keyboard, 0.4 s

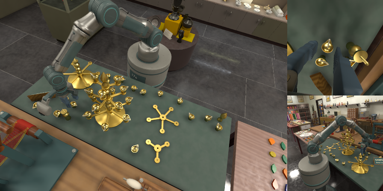R -374 821 499, -1 100 -3, -39 -3 -92, 50. Base. Camera 878, 7 81 59, 100 -9 0

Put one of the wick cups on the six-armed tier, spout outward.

> f34 w2 x6
